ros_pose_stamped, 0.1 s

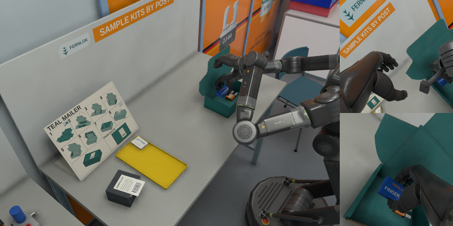R 562 65 115, 3 0 -100, 100 3 3, 45, tips 14 17 124, 21 76 125, 4 77 125, -13 76 122, -27 74 109. L 496 186 341, 37 -8 -93, -91 19 -37, 67, tips 15 -6 125, 21 -88 125, 4 -88 126, -13 -88 122, -27 -89 109. Base. Camera -95 1246 1125, 50 -55 -66, -75 -66 -2
right_pose: {position: {x: 0.5621, y: 0.0652, z: 0.1149}, orientation: {x: 0.698, y: 0.716, z: 0.010, w: 0.013}}
right_gripper: {position: 0.0449}
right_thumb: {thumb_x: 0.0144, thumb_y: 0.0166, thumb_z: 0.1241}
right_index: {index_x: 0.0205, index_y: 0.0764, index_z: 0.1252}
right_middle: {middle_x: 0.0038, middle_y: 0.0767, middle_z: 0.1248}
right_ring: {ring_x: -0.0129, ring_y: 0.0764, ring_z: 0.1216}
right_little: {little_x: -0.0272, little_y: 0.0736, little_z: 0.1089}
left_pose: {position: {x: 0.4957, y: 0.1863, z: 0.3410}, orientation: {x: -0.617, y: 0.763, z: -0.147, w: 0.120}}
left_gripper: {position: 0.0669}
left_thumb: {thumb_x: 0.0147, thumb_y: -0.0058, thumb_z: 0.1245}
left_index: {index_x: 0.0211, index_y: -0.0879, index_z: 0.1255}
left_middle: {middle_x: 0.0043, middle_y: -0.0876, middle_z: 0.1258}
left_ring: {ring_x: -0.0129, ring_y: -0.0884, ring_z: 0.1216}
left_little: {little_x: -0.0269, little_y: -0.0888, little_z: 0.1093}
base: {forward: 0.0000, left: 0.0000, turn_left: 0.000}

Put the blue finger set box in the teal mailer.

right_pose: {position: {x: 0.5617, y: 0.0649, z: 0.0826}, orientation: {x: 0.697, y: 0.716, z: 0.011, w: 0.014}}
right_gripper: {position: 0.0304}
right_thumb: {thumb_x: 0.0164, thumb_y: 0.0366, thumb_z: 0.1201}
right_index: {index_x: 0.0205, index_y: 0.0652, index_z: 0.1235}
right_middle: {middle_x: 0.0040, middle_y: 0.0717, middle_z: 0.1238}
right_ring: {ring_x: -0.0129, ring_y: 0.0744, ring_z: 0.1216}
right_little: {little_x: -0.0272, little_y: 0.0734, little_z: 0.1089}
left_pose: {position: {x: 0.4958, y: 0.1858, z: 0.3410}, orientation: {x: -0.617, y: 0.764, z: -0.147, w: 0.121}}
left_gripper: {position: 0.0676}
left_thumb: {thumb_x: 0.0148, thumb_y: -0.0060, thumb_z: 0.1245}
left_index: {index_x: 0.0211, index_y: -0.0875, index_z: 0.1254}
left_middle: {middle_x: 0.0044, middle_y: -0.0873, middle_z: 0.1258}
left_ring: {ring_x: -0.0129, ring_y: -0.0885, ring_z: 0.1216}
left_little: {little_x: -0.0273, little_y: -0.0909, little_z: 0.1092}
base: {forward: 0.0001, left: 0.0002, turn_left: 0.000}
